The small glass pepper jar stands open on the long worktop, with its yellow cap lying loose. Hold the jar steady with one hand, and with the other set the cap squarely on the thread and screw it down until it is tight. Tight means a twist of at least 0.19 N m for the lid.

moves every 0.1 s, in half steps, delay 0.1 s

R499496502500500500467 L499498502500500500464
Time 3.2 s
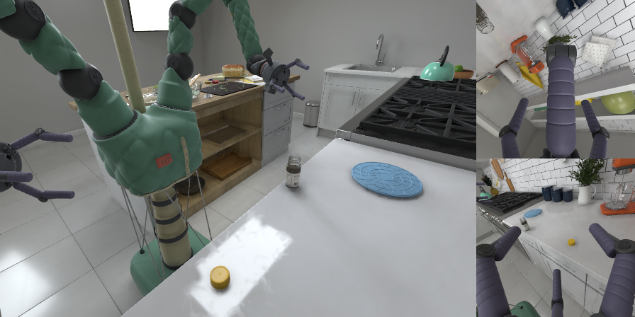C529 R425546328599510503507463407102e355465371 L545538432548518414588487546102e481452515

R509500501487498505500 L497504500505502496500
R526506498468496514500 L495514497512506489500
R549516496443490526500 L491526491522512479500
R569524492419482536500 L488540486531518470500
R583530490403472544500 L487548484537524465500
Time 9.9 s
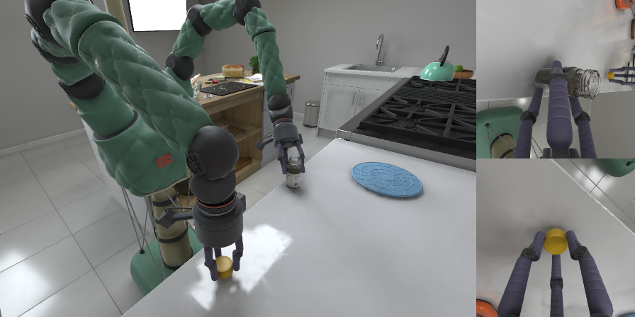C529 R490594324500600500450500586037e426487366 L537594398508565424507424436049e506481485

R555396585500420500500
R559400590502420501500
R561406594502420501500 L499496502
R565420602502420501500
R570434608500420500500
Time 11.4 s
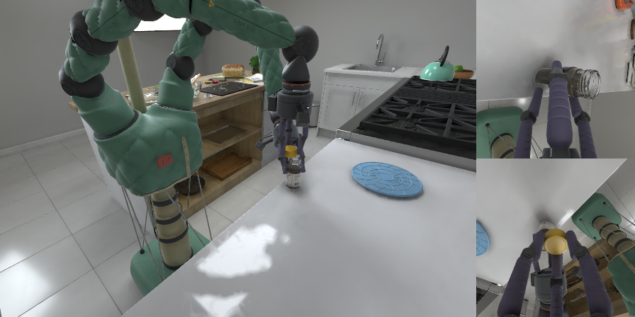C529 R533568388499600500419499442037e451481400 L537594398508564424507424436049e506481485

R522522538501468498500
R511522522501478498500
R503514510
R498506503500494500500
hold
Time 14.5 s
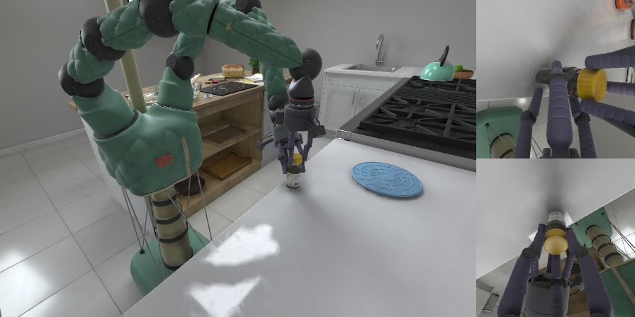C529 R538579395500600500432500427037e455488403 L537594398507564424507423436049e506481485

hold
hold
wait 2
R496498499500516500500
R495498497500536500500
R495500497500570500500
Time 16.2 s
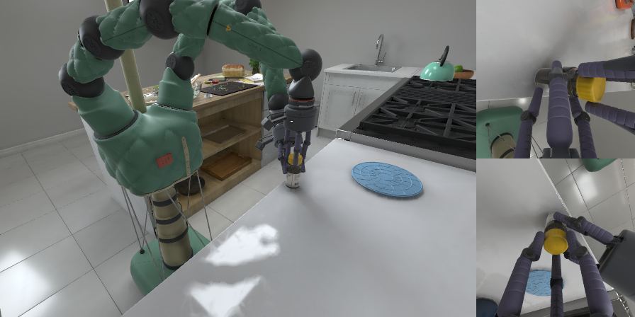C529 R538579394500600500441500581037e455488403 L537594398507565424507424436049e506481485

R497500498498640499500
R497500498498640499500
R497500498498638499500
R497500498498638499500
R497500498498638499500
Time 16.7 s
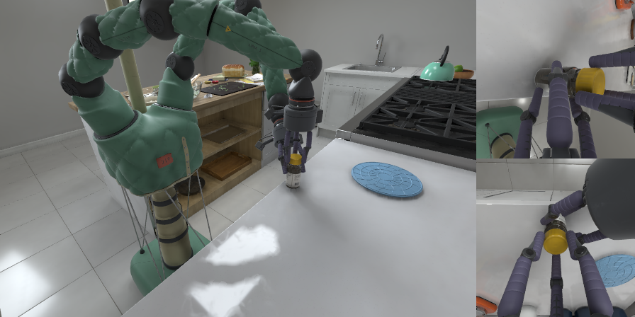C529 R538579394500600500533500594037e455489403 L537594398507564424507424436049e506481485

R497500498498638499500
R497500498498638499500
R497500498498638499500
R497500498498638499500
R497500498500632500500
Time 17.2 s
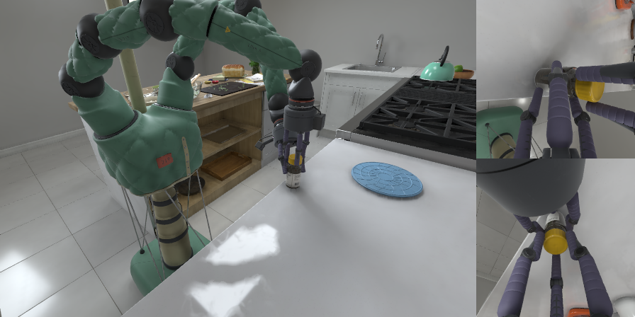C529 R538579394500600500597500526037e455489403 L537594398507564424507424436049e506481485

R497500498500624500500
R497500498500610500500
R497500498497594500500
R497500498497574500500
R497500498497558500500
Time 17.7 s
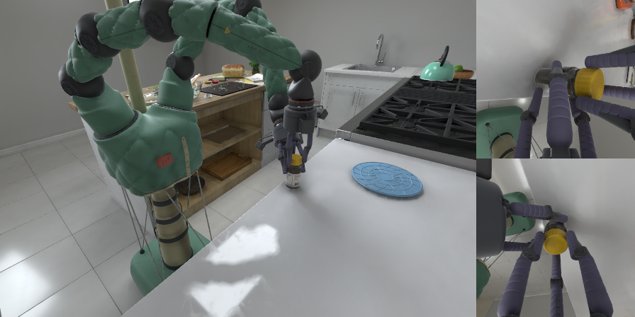C529 R538580394500600500589500454037e455490403 L537594398507565424507424436049e506481485

R497498498500542500500
R497498498500528500500
hold
hold
hold
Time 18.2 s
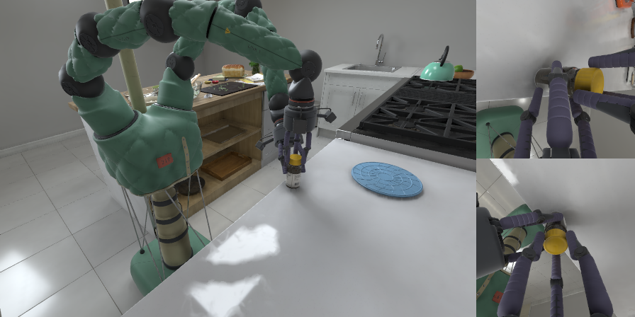C529 R538580394500600500573501431037e455490403 L537594398507565424506424436049e506481485

R497498498498504499500
hold
hold
hold
R497498498500502500514 L497496500500498500517
hold
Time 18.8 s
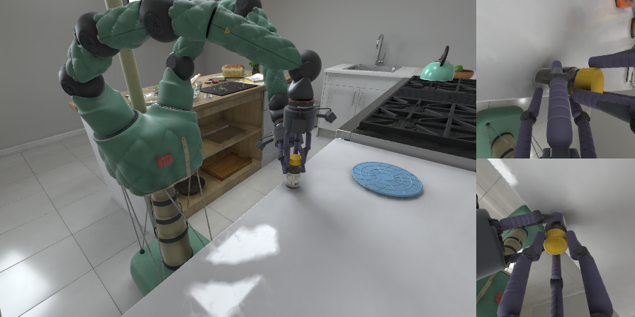C529 R537580394500600500572500431037e454490403 L537594398507565424506424436049e506481485

hold
hold
hold
hold
R497482500 L495488511
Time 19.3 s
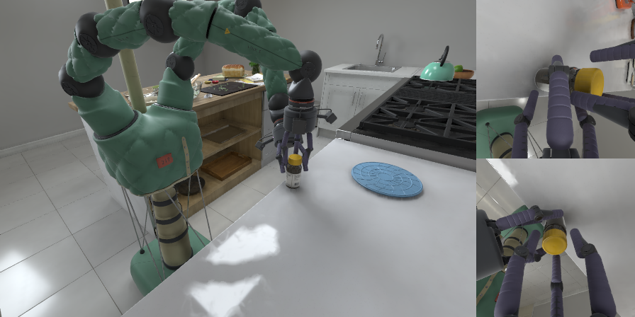C529 R537580394500600500571500430052e455490403 L537594398507565424507424436067e506481485

R497456500 L494472530
R494424498497500493540 L492450553500500500536
R487398498494500481540 L490434569
R473388493492500470540 L488422572
R452396485491500464540 L488418570
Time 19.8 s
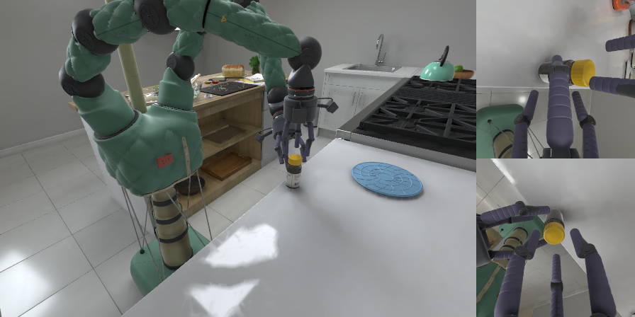C529 R537568394505600498571495430057e447479403 L537586406507565424507424436066e502472494

R431412476490500461539 L488418562
R413432471490500461500 L492424553
R403448468490500461500 L493432544
R403462471493500465500 L495442535
R412470475494500471500 L494456525
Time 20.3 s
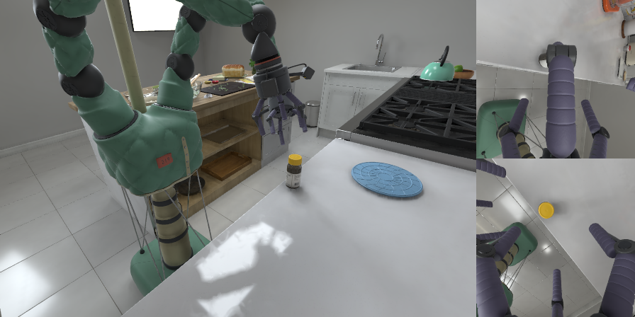C529 R522553389532594491566471431102e420459400 L535571418507565424507424436102e494461503

R429476479494500477500 L495472514
R449482486495500482500
R469490493
R483494496
hold
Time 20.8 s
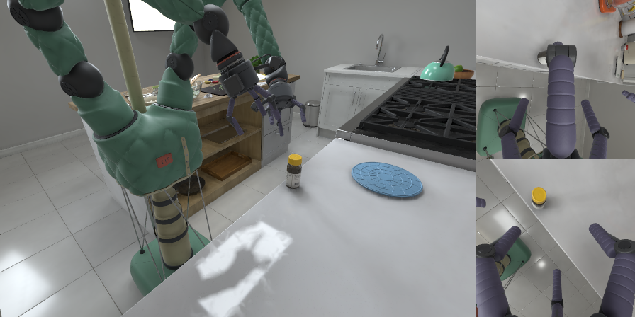C529 R511550385545588488562460432102e406454400 L535567421507565424507424436102e492458505

hold
hold
hold
hold
hold
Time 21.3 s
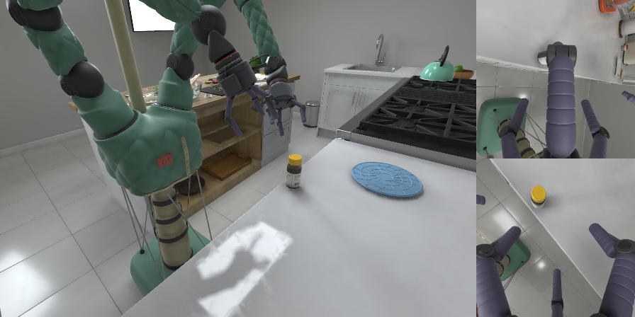C529 R510549385545588488561459432102e406454400 L535567421507565424507424436102e492458505

hold
hold
L496496499
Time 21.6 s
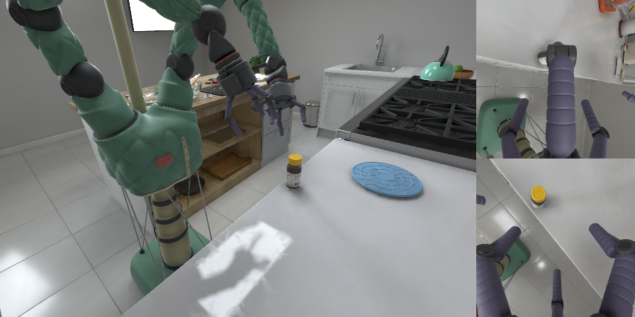C529 R510549385545588488561459432102e406454400 L535567421507565424507424436102e492458505

done
